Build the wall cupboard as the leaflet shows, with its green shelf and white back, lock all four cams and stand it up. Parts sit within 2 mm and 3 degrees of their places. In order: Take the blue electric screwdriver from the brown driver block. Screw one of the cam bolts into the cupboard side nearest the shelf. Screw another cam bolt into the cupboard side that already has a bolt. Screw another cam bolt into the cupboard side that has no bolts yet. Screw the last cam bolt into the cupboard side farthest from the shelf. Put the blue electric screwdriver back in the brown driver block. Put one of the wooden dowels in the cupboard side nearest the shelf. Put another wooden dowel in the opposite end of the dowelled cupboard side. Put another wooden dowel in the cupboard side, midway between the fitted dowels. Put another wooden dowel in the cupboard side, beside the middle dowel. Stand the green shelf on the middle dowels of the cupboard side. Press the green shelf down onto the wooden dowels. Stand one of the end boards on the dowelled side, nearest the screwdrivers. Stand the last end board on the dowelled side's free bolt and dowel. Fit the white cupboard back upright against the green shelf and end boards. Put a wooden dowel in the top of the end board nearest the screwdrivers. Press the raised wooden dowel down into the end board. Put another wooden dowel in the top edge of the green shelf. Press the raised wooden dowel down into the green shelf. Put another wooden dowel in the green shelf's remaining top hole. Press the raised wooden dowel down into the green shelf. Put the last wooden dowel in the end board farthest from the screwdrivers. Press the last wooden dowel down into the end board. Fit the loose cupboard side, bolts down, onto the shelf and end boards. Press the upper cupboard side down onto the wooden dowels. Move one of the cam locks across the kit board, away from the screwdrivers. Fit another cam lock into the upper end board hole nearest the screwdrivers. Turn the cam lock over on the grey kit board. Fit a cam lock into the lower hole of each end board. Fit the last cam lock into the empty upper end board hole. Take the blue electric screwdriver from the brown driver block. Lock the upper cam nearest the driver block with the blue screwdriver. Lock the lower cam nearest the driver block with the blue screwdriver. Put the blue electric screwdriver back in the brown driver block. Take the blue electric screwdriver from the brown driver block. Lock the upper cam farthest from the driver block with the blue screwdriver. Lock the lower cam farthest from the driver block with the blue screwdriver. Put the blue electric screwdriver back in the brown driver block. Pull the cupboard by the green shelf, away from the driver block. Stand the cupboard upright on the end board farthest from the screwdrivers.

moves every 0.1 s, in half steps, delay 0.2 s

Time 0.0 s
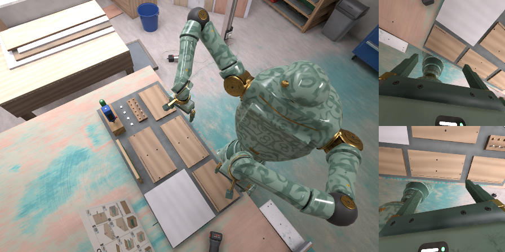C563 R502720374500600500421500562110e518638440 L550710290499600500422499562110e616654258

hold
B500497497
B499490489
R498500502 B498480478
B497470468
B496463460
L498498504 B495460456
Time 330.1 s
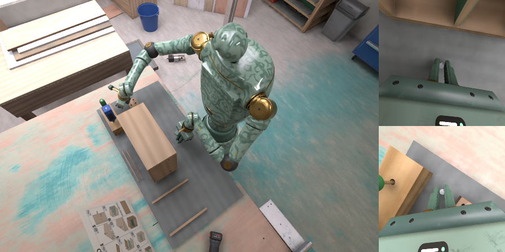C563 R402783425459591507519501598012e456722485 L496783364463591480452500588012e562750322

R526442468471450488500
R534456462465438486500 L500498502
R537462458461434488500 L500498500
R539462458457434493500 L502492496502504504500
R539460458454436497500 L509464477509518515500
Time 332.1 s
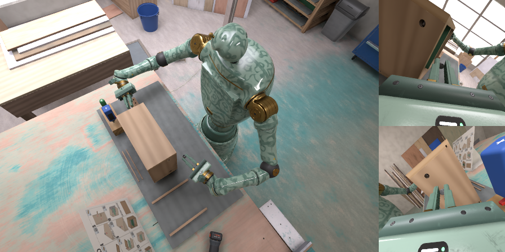C563 R433738395538497407414536464012e471747486 L505740324429498570568476569012e610751314

R523468487451492511500e523520414 L442460461517512541500e304510564
R517476491462492508500e517510423 L435472478512510529500e329476547
R512486495478494505500e511504447 L453484493507506516500e395472524
Le459486511
R504498500500500500500 L498498502
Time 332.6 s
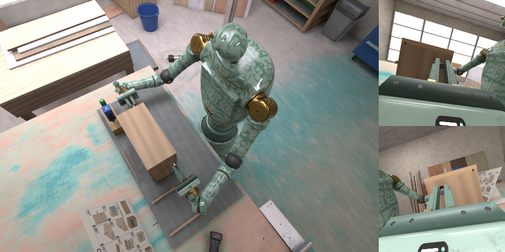C563 R439729391548460422416502447012e479756462 L493729311448460575583499556012e566756327

hold
hold
hold
R502498500
hold
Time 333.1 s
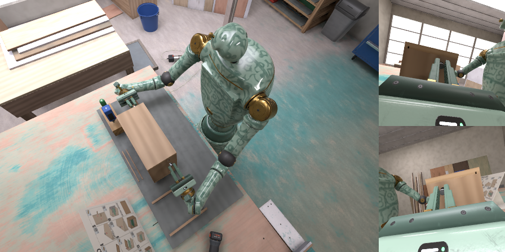C563 R439729391549458424416500446012e479756459 L490728311450458575583499555012e561754328

hold
hold
R504498498 L498498506500500502500
R508498494 L497500510
R509498489 L495500514
R511500485 L493500516
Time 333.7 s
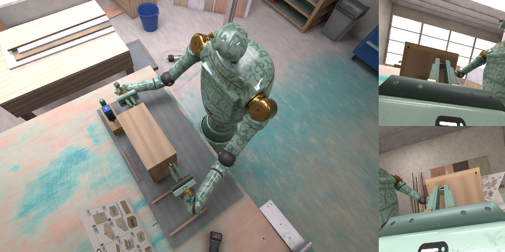C563 R440729390549458424416500446012e480756459 L490728312450458575583500555012e561755329

R509500487 L495498514
R506498492 L497500510
R504498496 L496500506
R504498498 L498500504
R504498498 L498498506
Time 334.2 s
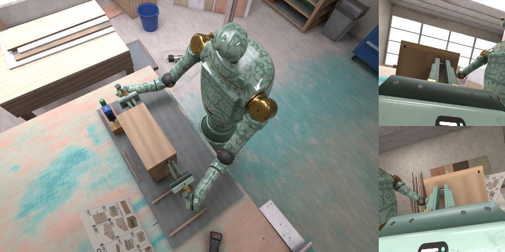C563 R442729387549457424416500446012e481757457 L488728315450457575583500555012e560756331

R504496496 L496496506
R504494496
L498496504
R504494498 L498496504
R504496498
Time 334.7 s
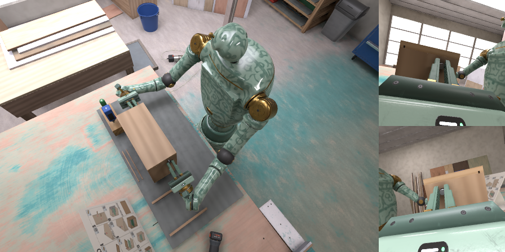C563 R442728387549458424416500446012e481757457 L488728315450457575583500555012e560756332

R504498498
R502500500 L498500504
R504502498 L498500506
R504502496 L496500508
R506502496 L495500510
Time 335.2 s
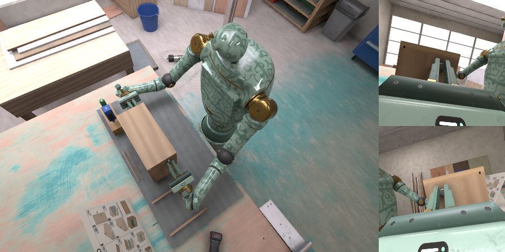C563 R442728387549458424416500446012e481757457 L488728315450457575583500555012e560756332

R506502494 L493502512
R506502494
hold
hold
hold
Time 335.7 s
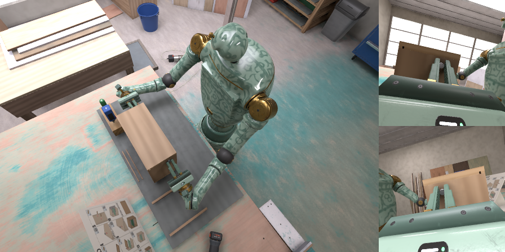C563 R442728386549457424416500446012e481757457 L488727316450456575583500555012e559756332

R504502496500500500514 L496504506498500498514
R504502498500500500510 L498504506498500498510
hold
R504498500 L500500504
R498498504 L502498498
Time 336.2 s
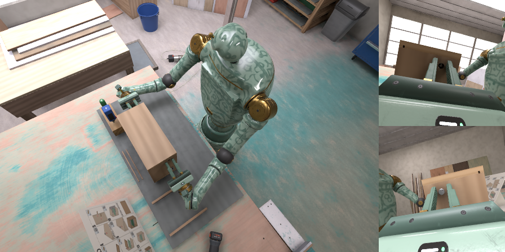C563 R442728386549457424416500446022e482758457 L487728316450457575583500555022e559756333

R495496510 L506498492
R493496514 L509498485
R493496514 L511498485
R495498510
L504498498
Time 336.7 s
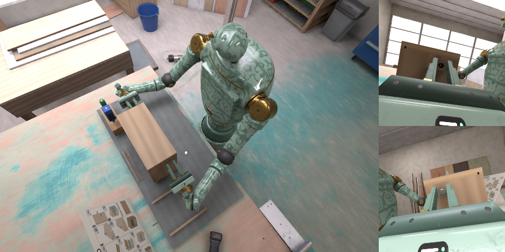C563 R441728388549457424416500446022e481757458 L489728314450458575583500555022e560756331

hold
R500500500500500500478 L502498500500500500478
hold
R502498500
hold
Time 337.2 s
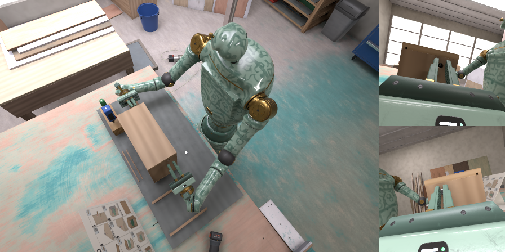C563 R441728389549457424416500446000e480757458 L489727314450458575583500555001e561755330

L500500502
R504500496 L496500506
R507500492 L495500510
R509500489 L495500512
R507498490 L495500512
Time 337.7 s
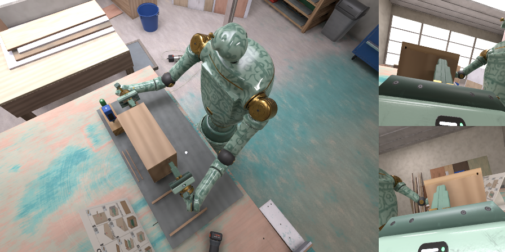C563 R441728388549457424416500446000e481757458 L489727314450458575583500555000e560756330

R507498490 L493498510
R509498485 L494498508
R511498485 L494498508
R511498487 L495498510
R509498487
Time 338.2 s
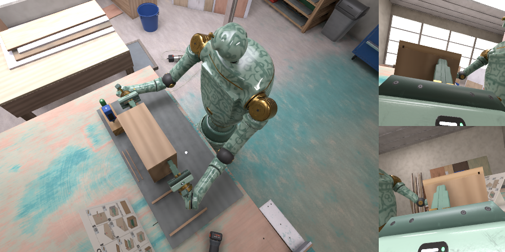C563 R442728387548457424416500446000e481758457 L487727317450457575583500555000e560756332

hold
hold
R502498500 L502498500
R495496510 L507498490
R487498521 L517498477
R480502531504500500500 L520500473
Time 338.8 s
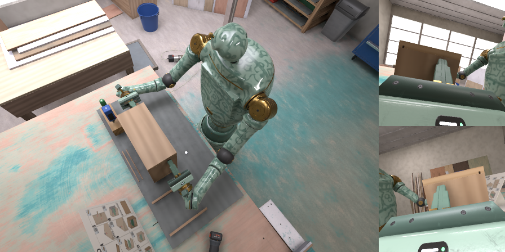C563 R442728387549457424416500446000e482758457 L488727316450458575583500555000e560756332

R470514538520504499500 L513500481
R464530536538508498500
R467546524558512494500
R475556510572514492500 L506502502498500498500
R478562503576520491500e493492557 L524518501489494485500e526518504
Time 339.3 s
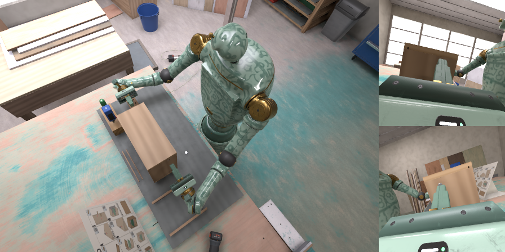C563 R435732394545472415414511450000e478756465 L490727312450458575583500555000e562755328

R476562503576526491500e493490551 L544538503476490465500e557532507
R476560505573530489500 L549556521465486450500e577540515
R477560509570534490500 L543566543458482440500e580540523
R475560512568540492500 L535574556456478437500e576536533
R475560514566544494500 L532576560456478439500e568530534
